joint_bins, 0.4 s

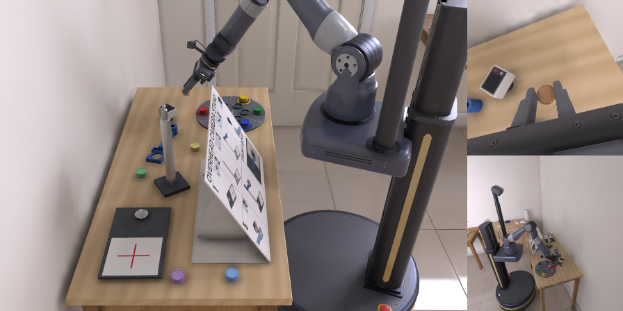R joints 18 60 84 82 22 69, 646 -100 77, 59 20 -78, 31 -95 -1, 28. Torso joints 518. Base. Camera -48 1255 898, 28 -75 -60, -94 -35 0

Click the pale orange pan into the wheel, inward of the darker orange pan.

136 110 175 213 121 50 0 128 128 128 128
